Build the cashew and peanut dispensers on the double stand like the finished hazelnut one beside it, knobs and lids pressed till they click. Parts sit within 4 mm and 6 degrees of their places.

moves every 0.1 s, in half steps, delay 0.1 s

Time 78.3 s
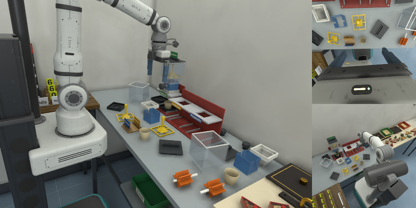C521 R509563494499600500559500419110e430474458

hold
R498510502
R499524506
R498540527
R495552552
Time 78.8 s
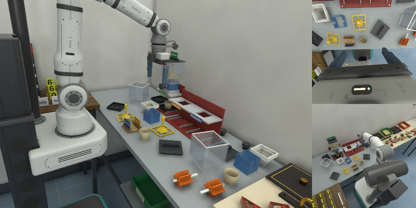C521 R509566496499600500558500419110e430474459

R492560574
R491560591
R490558599
R489554603
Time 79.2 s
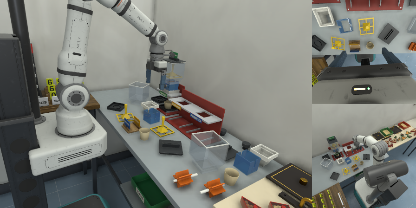C521 R507579512499600499559500419110e439476465

R489554603
R489554603
R489554603
R491554603
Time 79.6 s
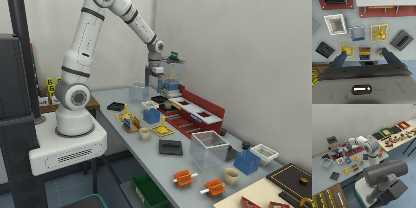C521 R505591534499600499559499419110e449480479

R491556603
R491560601
R492562597
R493562590502502500500
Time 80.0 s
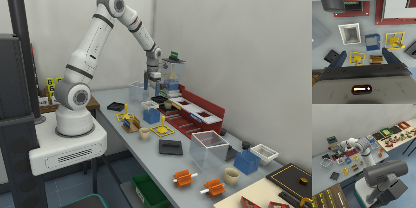C521 R503604556499600499558499419110e457488496

R494560574
R497556553
R499544531
R500530512
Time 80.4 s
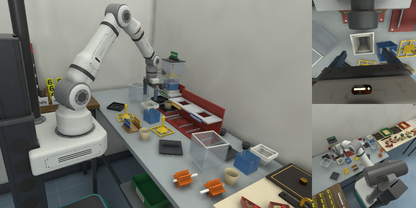C521 R501617571499600499558499418110e462498510

R500516502
R500506498
hold
hold
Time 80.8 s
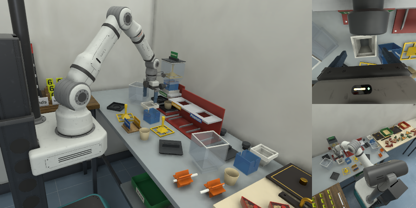C521 R501620571499600499558500418110e463501513

R502514498
R504530497500498500500
R504542499
R502546500
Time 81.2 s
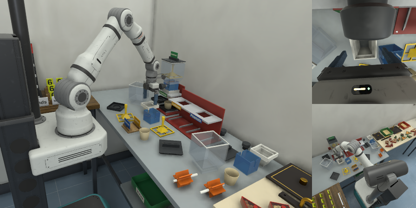C521 R502624571499600499558500419110e464502514

R500538498
R500522500
R500510500
R500502500
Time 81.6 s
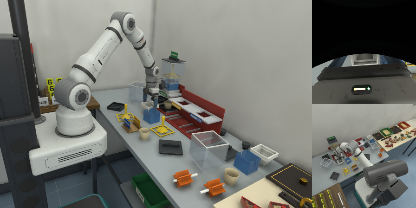C521 R502631571499600499559500419110e466506517

hold
R500498500500500500460
R500500500500500500460
R500500500500500500460
R500500500500500500460
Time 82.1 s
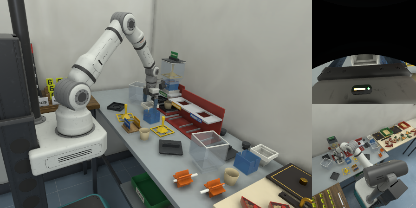C521 R502631571499600499559500419105e466506517

R500498500500500500460
R500498500500500500460
R500500498500500500490
R500500498500500500490
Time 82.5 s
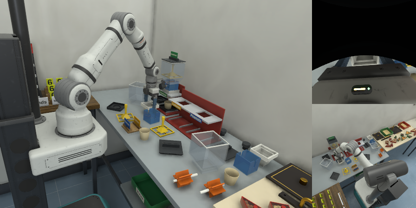C521 R502631571499600499559500419085e466506517

R500498500500500500490
hold
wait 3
R500482500
R500460498
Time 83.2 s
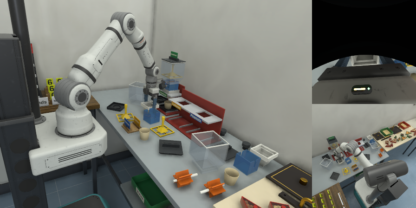C521 R502631571499600499559500419085e466506517

R503434491
R508416485
R517402471
R527400455500502500500
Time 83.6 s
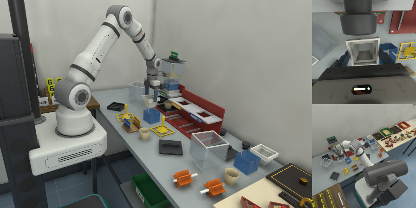C521 R503616569499600500559500419085e463499511

R538410437
R548424423498502500500
R557440415498502500500
R564454412500502500500
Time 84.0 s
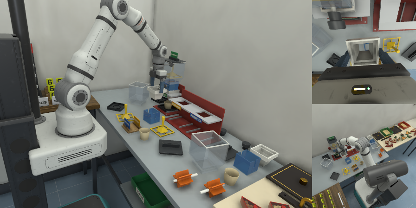C521 R512597554499600500557500418085e461490497

R570466409500504500500
R574472410
R581478415498502498500
R586484419498502498500
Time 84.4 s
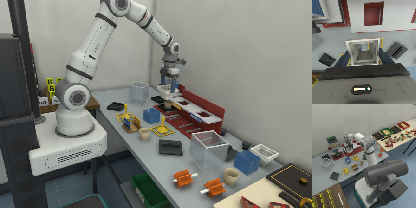C521 R528590535499600500556501417085e463487487

R593488424
R598488431500502500500
R601492436500504500500
R602496442
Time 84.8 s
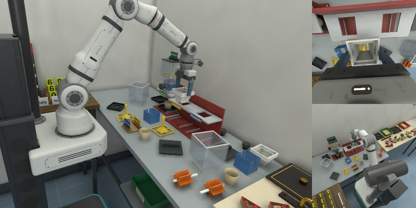C521 R548587519498600500554501416085e472489481

R601502448500502498500
R596510457
R578520469
R556528480
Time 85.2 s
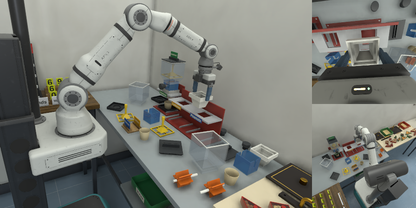C521 R569589509499600500553501415085e486498479

R529528491
R510522496
R500512500
hold
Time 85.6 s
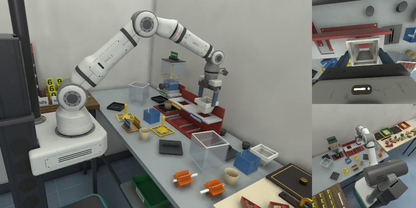C521 R575594507499600500553500415085e493503479

hold
hold
hold
R500512500
R500526500
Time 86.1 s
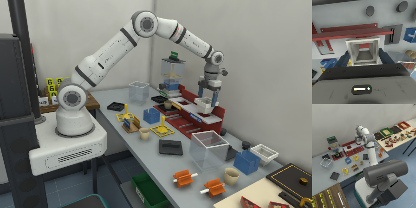C521 R575594507499600500553500415085e493504479

R500534500
R500534500
R500530500
R500526500
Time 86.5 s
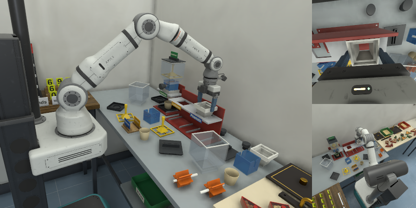C521 R575602507499600500553500415085e495506480

R498524500
R500524500
R500522500
R500516500
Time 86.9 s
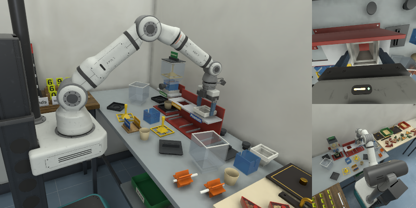C521 R575607507499600500553500415085e496507480

R500508500
hold
hold
R500500498500500500513
hold
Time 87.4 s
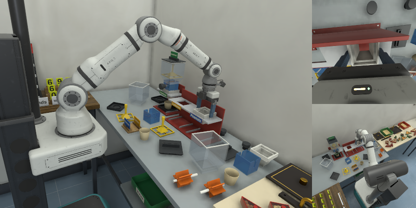C521 R575609507499600500553500415085e497508481

hold
hold
hold
hold
R498482500
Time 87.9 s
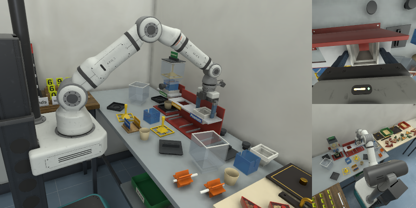C521 R575609507499600500553500415098e497508480

R496464503
R487448508500494500500
R470444515500486500497
R442452530500466500500
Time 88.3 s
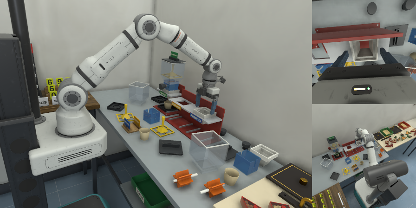C521 R574602508499600500555500416098e494505480

R416468543500448500500
R405486551500436500500
R401498551500428500500
R401508551498426502500
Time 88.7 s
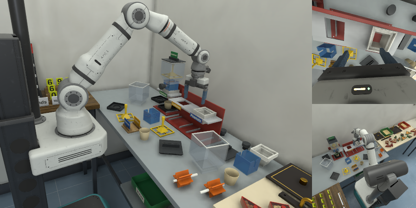C521 R558595516500600500580500440095e482496482

R401514551498428502500
R403520551500428502500
R403526551500428500500
R405532551500428500500
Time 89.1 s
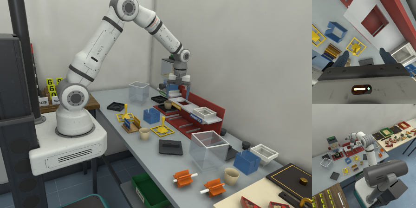C521 R536598527499600499600501492095e471490485

R407538548500428502500
R412544545500430502500
R420550542502438500500
R437552535502458500500
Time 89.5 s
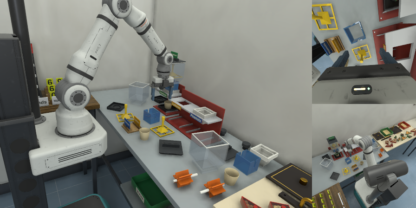C521 R516606537499600499590501544095e464488490

R457550523500478502500
R480540512500490502500
R492528503
R498512498
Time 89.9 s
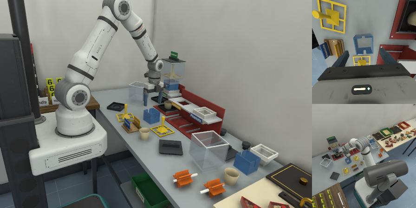C521 R506617543499600499578501563095e463491497

R500504498
hold
hold
R502510502
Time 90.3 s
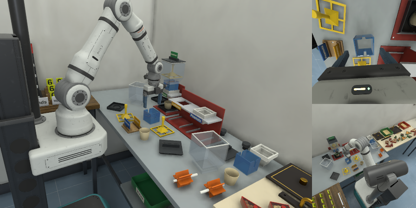C521 R506619543499600500578501563095e464491497

R502524502
R502540500
R500550500
R500550500
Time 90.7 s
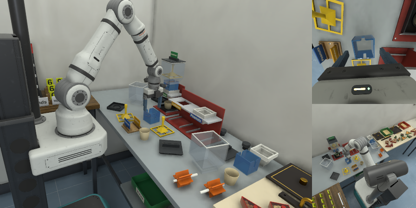C521 R506625543499600500578501563095e466494500

R500542500
R500528500
R500516500
R500508500
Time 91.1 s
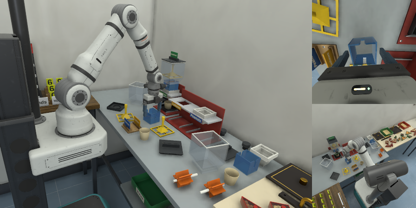C521 R506633543499600499578501563095e470498504

hold
hold
R500498500500500500460
R500500500500500500460
R500500500500500500460
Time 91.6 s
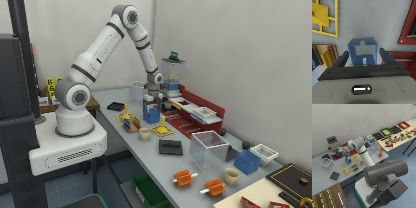C521 R506634543499600499578501563095e471499504

R500500500500500500460
R500498500500500500460
R500498500500500500460
R500500500500500500490
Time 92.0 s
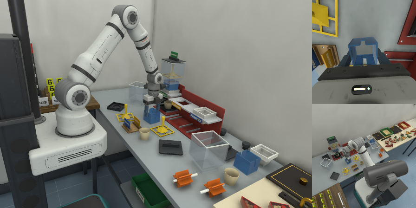C521 R506634543499600499578501563072e471499504

R500500500500500500490
R500498500500500500490
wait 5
R500480498
R500458498500504500500
R503428491500516500500
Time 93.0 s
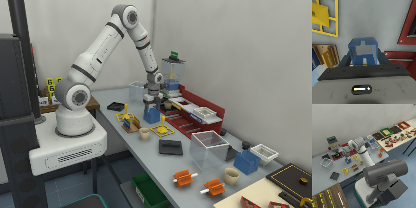C521 R507632543499600499578501563071e470498504

R512408486500530500500
R526396471500550500500
R539396457500566500500
R557408444500574500500
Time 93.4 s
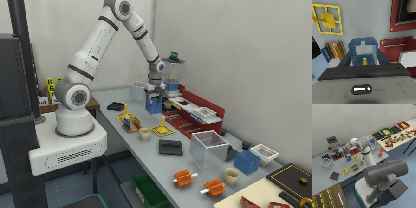C521 R509614539499600500590501543071e463489494

R572424435500576500500
R586440433500576500500
R595450435498574500500
R601460440498574500500
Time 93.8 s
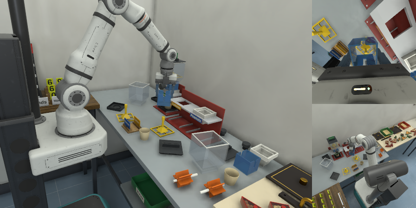C521 R524597526499600501599501488071e462485482

R609466447500576500500
R614472452500576498500
R617476458498572498500
R614484465500556500500
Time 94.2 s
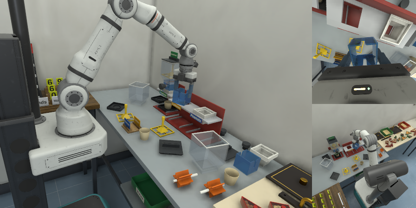C521 R547589515499600500577501436071e473489479

R608492470500538500500
R587506477500520498500
R564518485
R534524494
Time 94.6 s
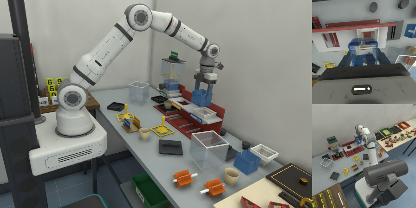C521 R570587508499600500554501416071e488499479

R512524498
R500514500
hold
hold
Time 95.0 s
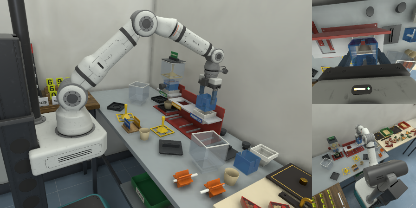C521 R575592507499600500554500416071e492503479

hold
R500508500
R500516500
R500520500
R500520500
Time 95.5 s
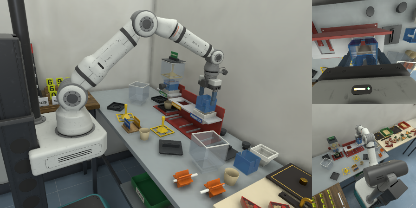C521 R575594507499600500554500416071e493503479

R500518500
R500514500
hold
hold
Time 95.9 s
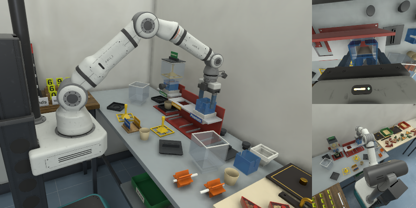C521 R575598507499600500554500416071e494505480

hold
R500500500500500500513
hold
hold
hold
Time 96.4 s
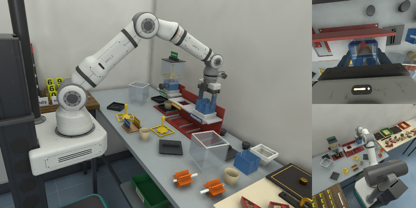C521 R575598507499600500554500416079e494505480

hold
hold
R498482500
R498464500
R497448496
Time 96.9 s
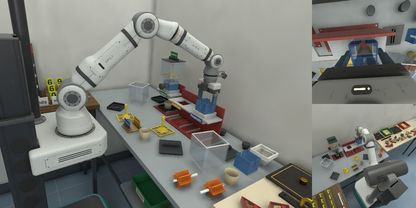C521 R575597507499600500554500416084e493504479

R496444487
R485458462
R475478435500500500460
R465498413500502500460
